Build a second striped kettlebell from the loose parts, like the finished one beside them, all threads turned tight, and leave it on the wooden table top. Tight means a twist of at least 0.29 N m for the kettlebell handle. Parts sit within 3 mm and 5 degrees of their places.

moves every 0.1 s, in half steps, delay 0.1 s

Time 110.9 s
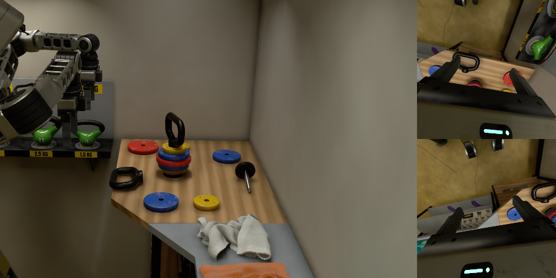C520 R409631597500600500491500600110e404588526 L400637702500600500490500600110e330588717

hold
R500494500 L500494500
R500482500e500482500 L500482500e500482500
R500472500e500470500 L500472500e500470500
R500472500e502470500 L500472500e500470502
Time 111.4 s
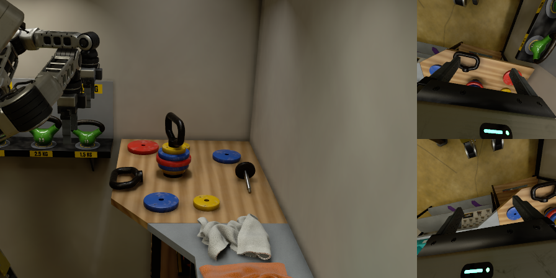C520 R409628597500600500491500600110e404587527 L400634702500600500490500600110e330586717

R500486500e502484500 L500486500e500484502
L500496500
R500500500
hold
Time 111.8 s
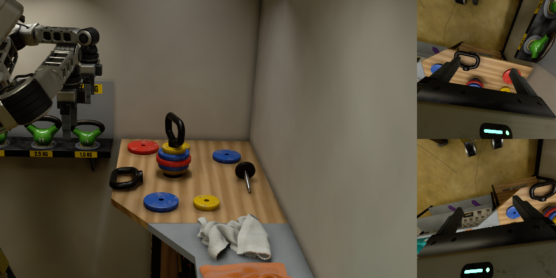C520 R409625597500600500491500600110e405583527 L400631702500600500490500600110e330582718

hold
hold
L500500502
L503502503501498498500
L508506508502498491500
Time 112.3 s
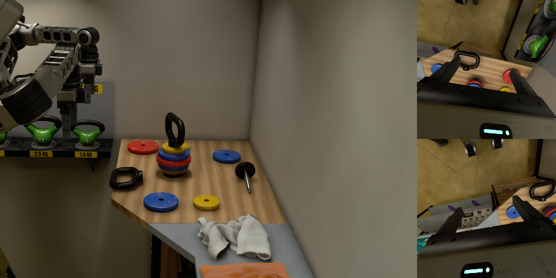C520 R409625597500600500491500600110e405583526 L400631702500600500490500600110e330582718

L513510513501498487500
L519512520502496483500e487516507
L526514523503494479500
L532514523504494474500
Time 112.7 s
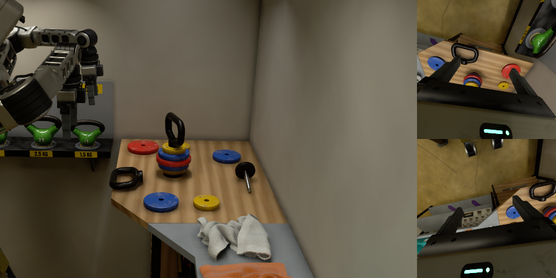C520 R409625597500600500491500600110e405583527 L403633706511599502487499599110e328585719

L538514524505496470500e483532514
L544514523506496466500e483536514
L551510517505498462500e485546516
L560506509504502456500e489550515
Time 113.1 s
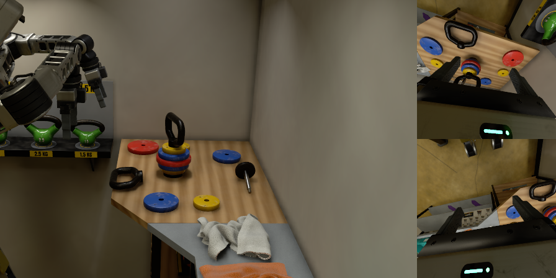C520 R409625597500600500491500600110e405583527 L412636711534594507484499599110e324592722

L567498497503506452500e493558516
L574488481503510450500e502562516
L577478461502516446500e509560512
L579462441501522442500e517560510
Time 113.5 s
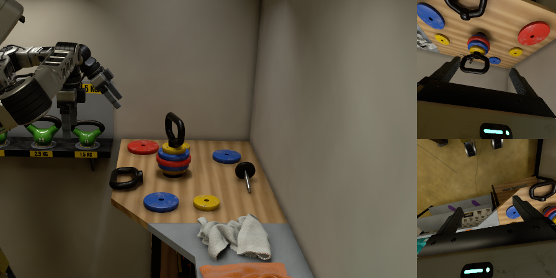C520 R409625597500600500491500600110e405583526 L428635708566575506490502599110e323605726

L576444421502528438500e527560510
L569426408507534435500e534556504
Re500500500 L559410410517538432500e537544502
L550396425533538429500e537530502
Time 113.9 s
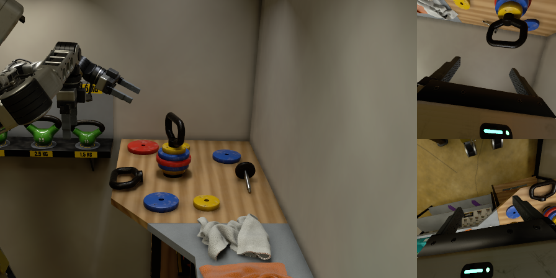C520 R409625597500600500491500600110e404583527 L444622691593536489513497599110e329618727

L543386439549536421500e537520500
L530394446560532422500e538512497
L515406441569528424500e538502497
L500422428575526425500e540498495
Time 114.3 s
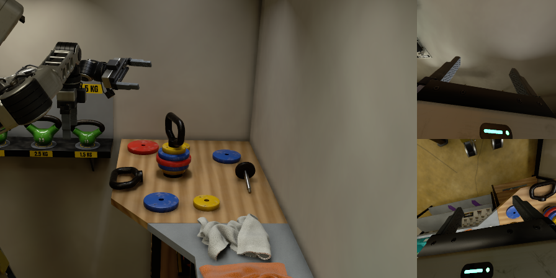C520 R409625597500600500491500600110e405583527 L452598677594490468523448582110e338623727

L486442415579528424500
L478464407581530426500
L469490402582530429500
L464516406585530433500
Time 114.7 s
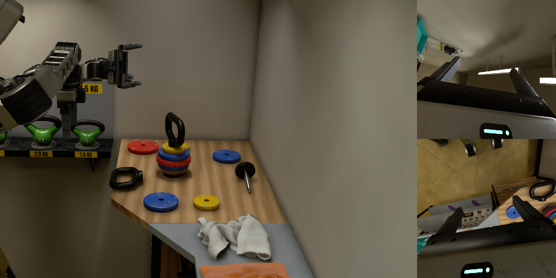C520 R409625597500600500491500600110e405583527 L449588657571472436492406532110e347622726

Re500500498 L462540415586532437500e535470490
L463558429585534441500e530460489
L465574449582534446500e524464490
L470586470581534452500e524464488
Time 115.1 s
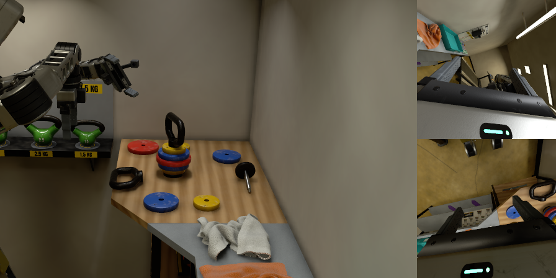C520 R409625597500600500491500600110e404583527 L441598640543497410448417479110e355616723

L476590493579534459500e522458487
L481588515576534466500e518462488
L485582532574532473500e512464489
L490574545569528478500e511460487
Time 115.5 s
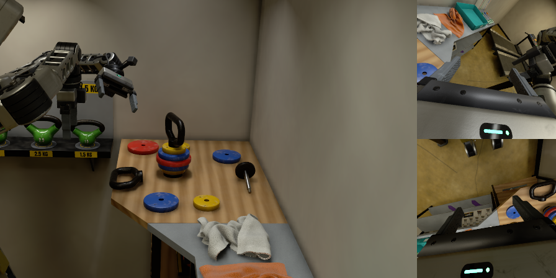C520 R409625597500600500491500600110e404583527 L436617640524542412420458458110e359608721

L493562557562526484500e506462488
L494550563556522487500e504466489
L497538564549518491500e500472492
L496528561544516496500e502474491
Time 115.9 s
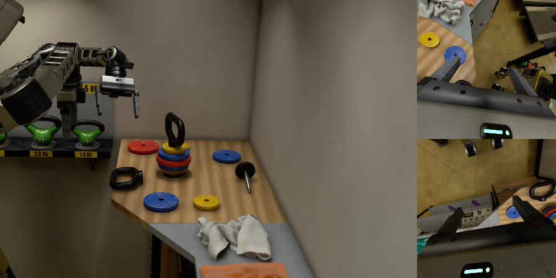C520 R409625597500600500491500600110e404583527 L434630653517575436409488461110e360600719

L496520554536512498500e502478491
L496512546529508499500e499482494
L498506535522506499500e499486496
L497504523514504499500e499488496
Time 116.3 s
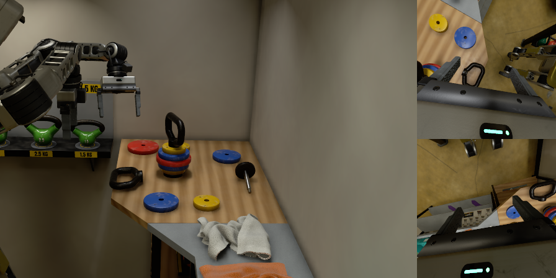C520 R409625597500600500491500600110e404583527 L433634664514589456405498467110e360595717

L498502511506502501500e500496498
hold
hold
hold
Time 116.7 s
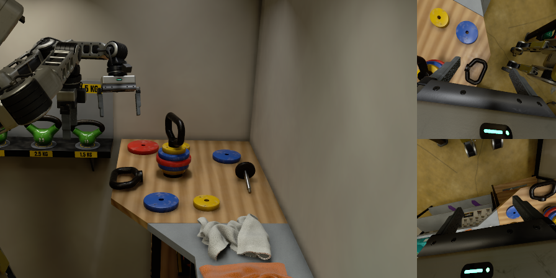C520 R409625597500600500491500600110e404583527 L433634666513591460405500469110e360594717

L496494474506504501500
L493486444515510503500
L492480420519512504500
L489476410522514505500
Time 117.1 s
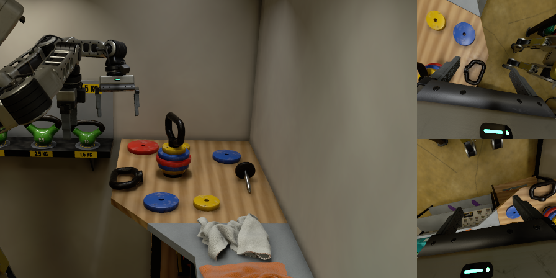C520 R409625597500600500491500600110e404583527 L432632658510593466404501473110e363591714

L490476412522514505500e546446434
L490480422517512504500e538452436
L493488454511508502500
hold
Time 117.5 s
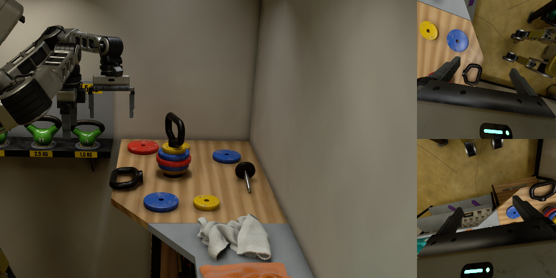C520 R409625597500600500491500600110e404583527 L430627640504598479401501483110e373580700

L500500502
hold
hold
B501500505
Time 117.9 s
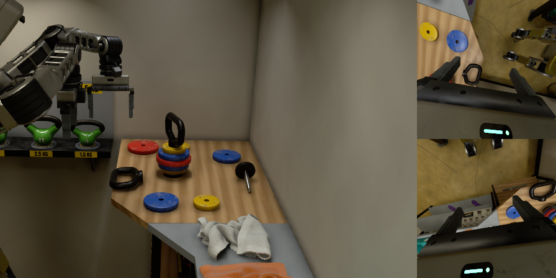C520 R409625597500600500491500600110e404583527 L430627640504598480401501483110e374579699

B502500515
B503500526
R500500502 B503500536
L499500502 B504500545
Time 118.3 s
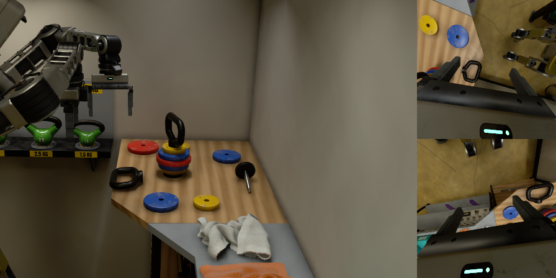C520 R410625602500600500485500599110e408583530 L428627646505598480402501478110e370579701

B506500553
R500500502 B507501560
B507501567
B507500572
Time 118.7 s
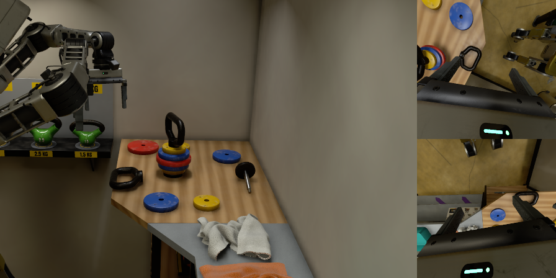C520 R410625618500600500468500595110e420583545 L421627664509598481408501462110e355579708

R498500500 L498500500 B508500575
B508501577
B508501578
B508501577
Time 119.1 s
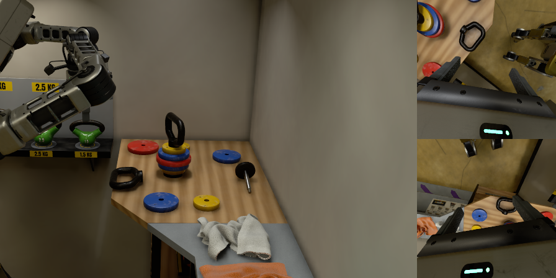C520 R406625638500600500447500585110e432583569 L406627686513598484419501441110e332579713

B508500575
B508500571
B507500566
B506501559
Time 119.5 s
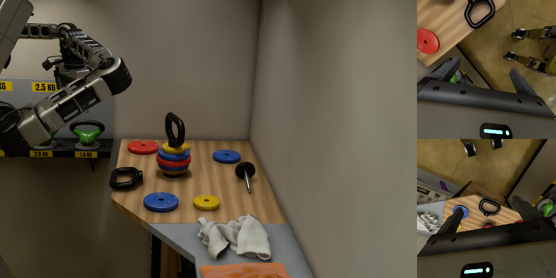C520 R398625656500600500429500571110e439583596 L387627702516598487435501424110e308579712

B505501552
B505500543
L502500500 B504500534
B502500524
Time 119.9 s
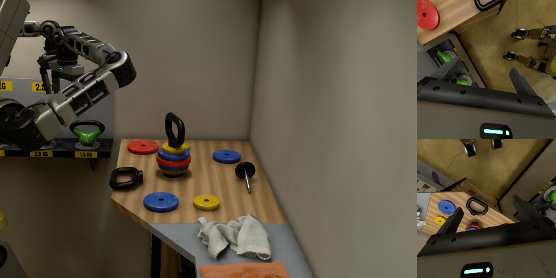C520 R390625667500600500419500559110e440583615 L372627711518598490447501415110e292579709

R501500498 B501500514
L501500498 B502500502
B509500490
B521499478
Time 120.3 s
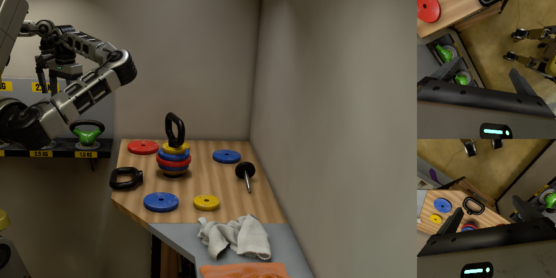C520 R389625669500600500418500557110e440583621 L370627713518598490449501414110e288579707

L503502503498500500500 B534499466
L505502503 B544498455
B552498447
R504500499 L504500499 B558497441
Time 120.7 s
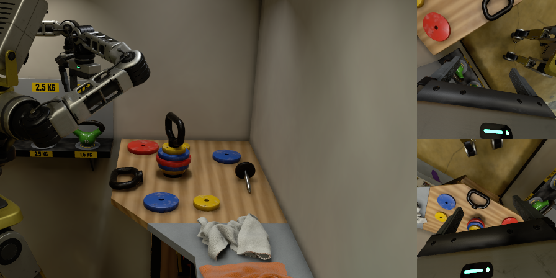C520 R406625675500600500425500566110e450583621 L392627721517598488440500420110e307579722

B562497437
B564496435
B562496436
B558496440
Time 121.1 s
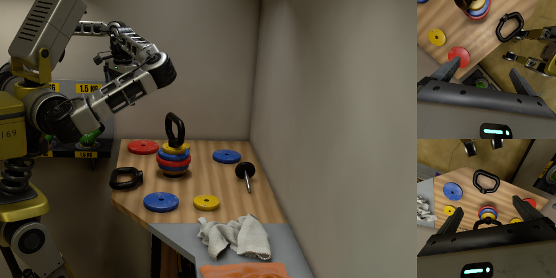C520 R437625682500600500439500579110e468583619 L432627729514598484425500433110e348579746

B551497447
B543498456
B533499466
L496498501 B522500477
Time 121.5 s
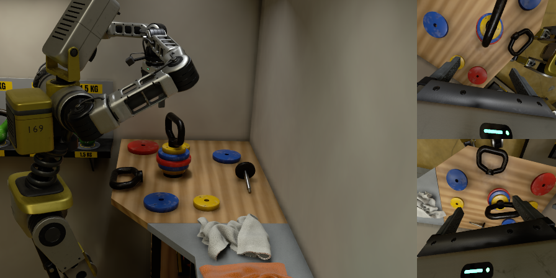C520 R462625682500600500452500588110e484583615 L464628729511598482416500446110e386579760

B509500489
R494498501 L494498501
hold
hold
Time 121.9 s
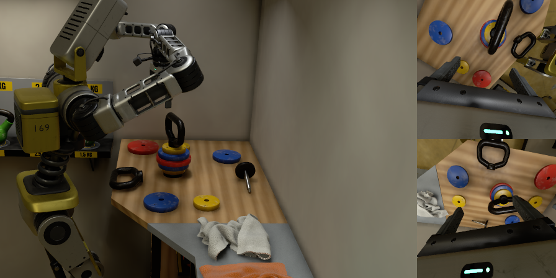C520 R465625681500600500455500589110e488583613 L469627728511598482414500448110e396580763

hold
hold
hold
R520514499506514501496
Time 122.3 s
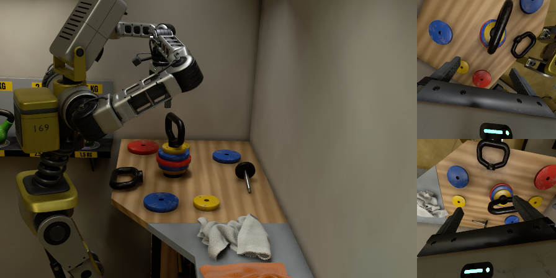C520 R465625681500600500455500589110e487583614 L469627728511598482414500448110e395580763

R543530500511526502492
R553536500514532505500
R551536500514532505496
R551536500514532505500
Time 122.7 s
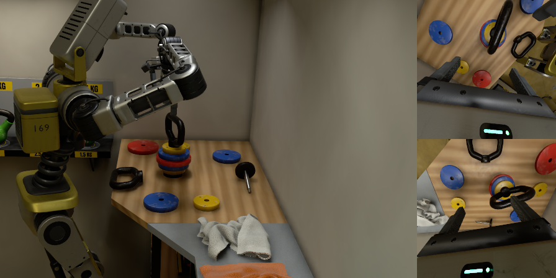C520 R474631681498600508473491596098e490587608 L469627728511598482414500448110e395580763

R553536500514532505496
R554536502514532507500
R554534502514532507496
R553534500512532507500
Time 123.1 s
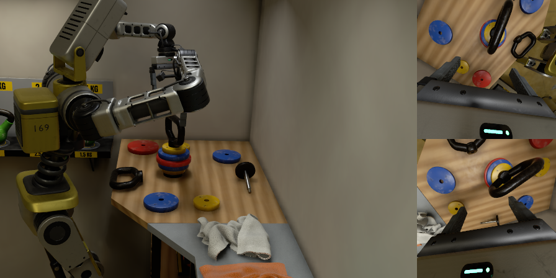C520 R486639682497598519498481598090e493594601 L469627728511598482414500448110e395580763

R551536500512532509496e504522472
R551536500513532511500
R553534500513532511496
R553534500513532511500
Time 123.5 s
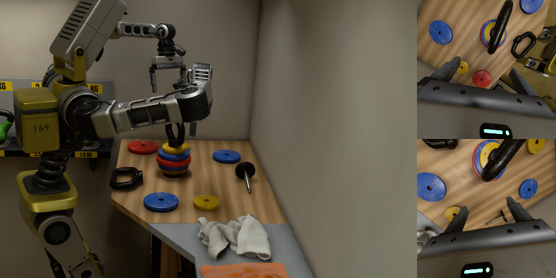C520 R498647682495595529524472593082e494600594 L469627729511598482414500448110e395580763

R553534500513532511496
R551536500513530513500
R551536500511530514496
R551534500512530516500
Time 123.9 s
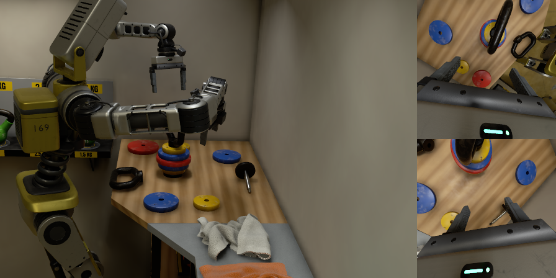C520 R509655682494591540548468582074e495607590 L469627729511598482414500448110e395580763

R554534502512530516496
R553534500512528516500
R551534500512528518496
R551534500512528518500
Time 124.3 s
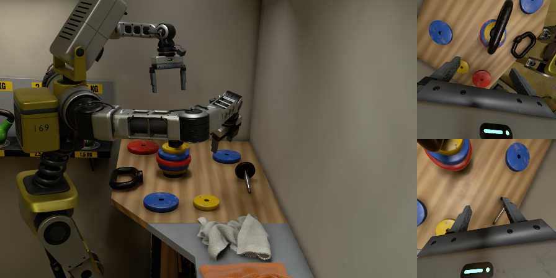C520 R521663682492587549569469566066e496613589 L469627729511598482414500448110e395580763

R551534500512528518496
R551536500513528520500
R551536500511526520496
R551536500511526520500
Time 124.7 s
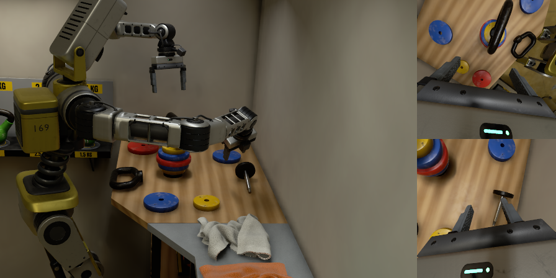C520 R533671682491580559585475546058e496620590 L469627729511598482414500448110e395580763

R549538501511526522496
R549538501511526522500
R546540502511524522496
R535546500512524524500
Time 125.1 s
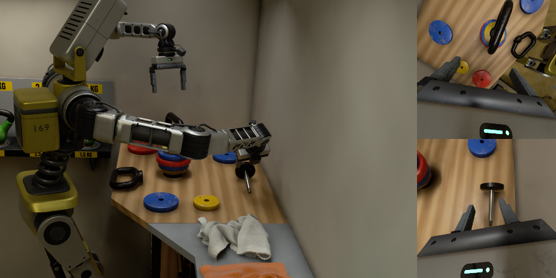C520 R544679682490574567596488527050e496628596 L469627728511598482414500448110e395580763

R523550501509522522500
R513532501505514513500
R504510501
hold
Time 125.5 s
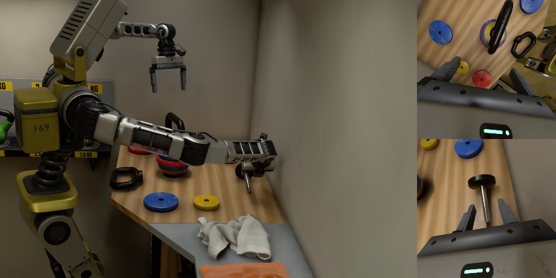C520 R548687682490568572599500514050e496635602 L469627729511598482414500448110e395580763

R500500500500500500500
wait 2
R491516516
R483532535
R485540542
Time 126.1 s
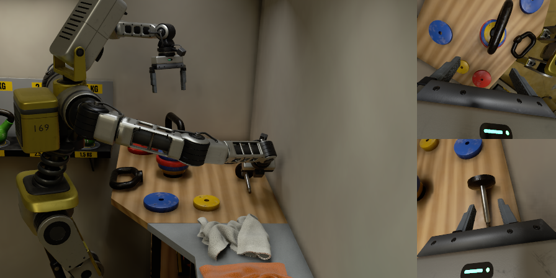C520 R547688684490568572599500514050e495636603 L469627728511598482414500448110e395580763

R493540541
R496532534
R496524526
R499512513
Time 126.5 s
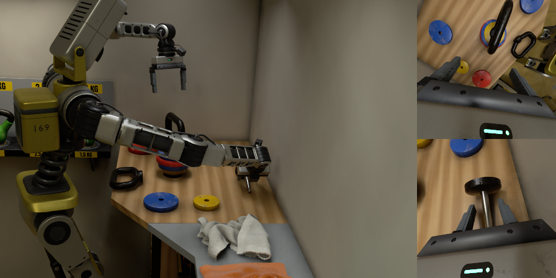C520 R545697692490568572599500514050e494640612 L469627729511598482414500448110e395580763

hold
hold
R500500500500500500460
R500500500500500500460
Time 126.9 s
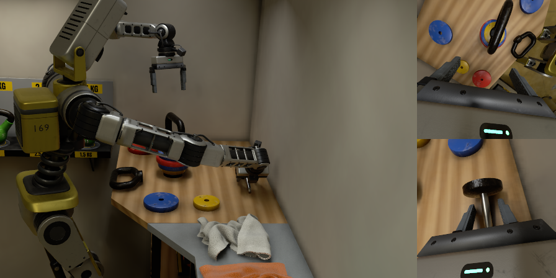C520 R545698694490568572599500514050e493641615 L469627728511598482414500448110e395580763

R500500500500500500470
hold
hold
hold
R500482500
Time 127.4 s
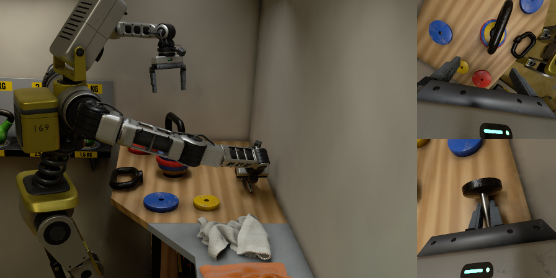C520 R545698694490568572599500514016e493641615 L469627729511598482414500448110e395580763

R500462500
R498434500
R493418496e515456458
R478408487e514448437
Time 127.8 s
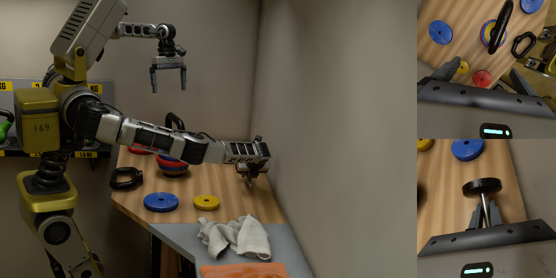C520 R545692694490569572599500514016e495638611 L469627729511598482414500448110e395580763

R462408478e506446419
R450412471
R446416470
R449426473
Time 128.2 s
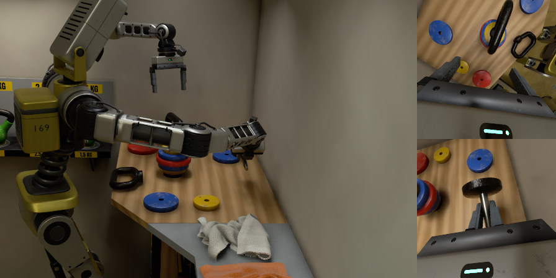C520 R538673689490569572599500514016e496626595 L469627729511598482414500448110e395580763

R458438477
R476464487
R493486496
hold
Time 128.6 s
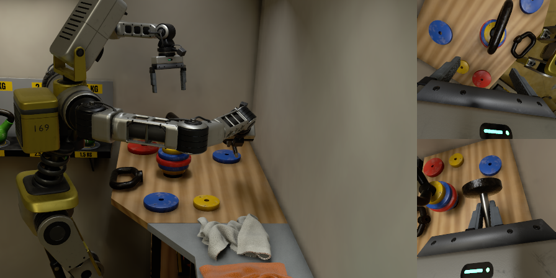C520 R529661684490569572599500514016e495620585 L469627728511598482414500448110e395580763

hold
B500500499
B500500491
B500500477
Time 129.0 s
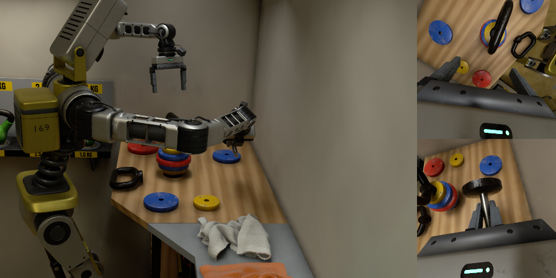C520 R529661684490569572599500514016e495620585 L469627728511598482414500448110e396580763

B500500461
R501496496 L501500496 B500500447
R501496496504500499500 B500500438
R499496496 B500500433
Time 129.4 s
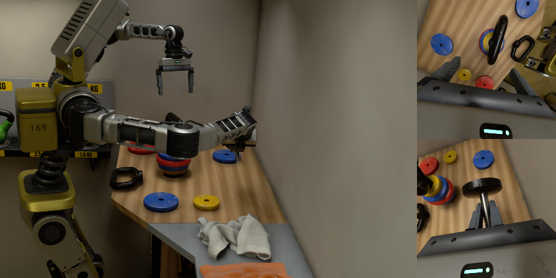C520 R532661669498569573600500503016e487620573 L478627719509598481409500458110e408580761

B500500433
B500500438
B500500447
B500500460
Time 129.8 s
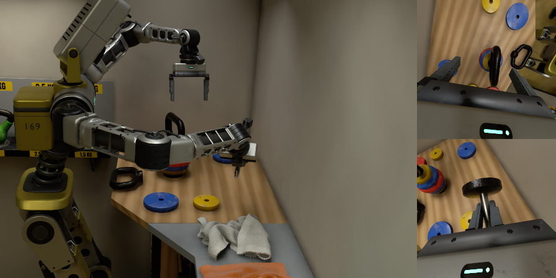C520 R533661638513568572598500483016e469620554 L490628699505598480403500477110e430580754

R499496502 B500500475
R499496504 L499498502
L499498504
hold
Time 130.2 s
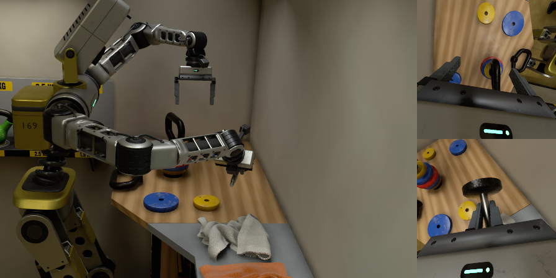C520 R531661626519568571597500474016e461620547 L494627690503598480401500486110e439580750

R500494500
hold
hold
hold
